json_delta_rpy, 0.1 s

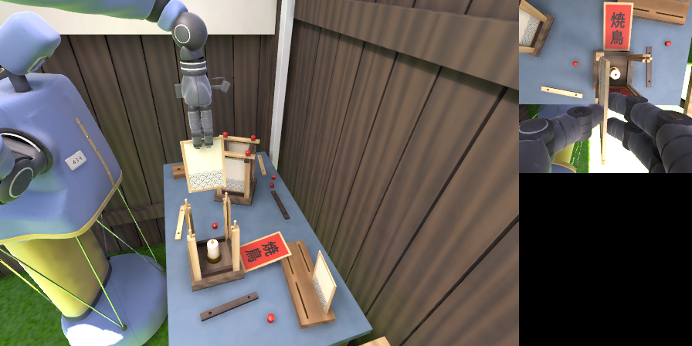R 599 -145 1263, 3 -6 -100, 26 -96 6, 0, tips 0 -12 176, 15 9 178, -15 10 178. Base. Camera 735 -776 1626, 4 80 -60, 100 -1 5

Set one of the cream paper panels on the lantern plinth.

{"arm": {"position": {"x": -0.2, "y": 0.8, "z": -6.1}}}
